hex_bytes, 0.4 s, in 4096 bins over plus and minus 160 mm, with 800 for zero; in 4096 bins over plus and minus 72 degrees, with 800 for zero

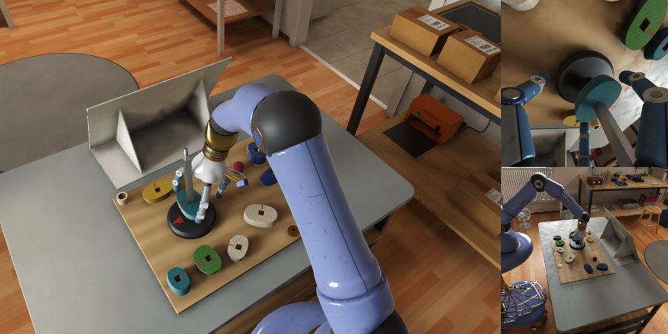R -84 786 585, -26 95 -18, -79 -32 -53, 115, tips 0 -65 147, 57 32 146, -56 33 146. Base. Camera 861, 5 74 67, 100 -6 0

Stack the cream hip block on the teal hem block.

8067C77738037FF7F03148008008007F17F37FC80F7EF807800800800
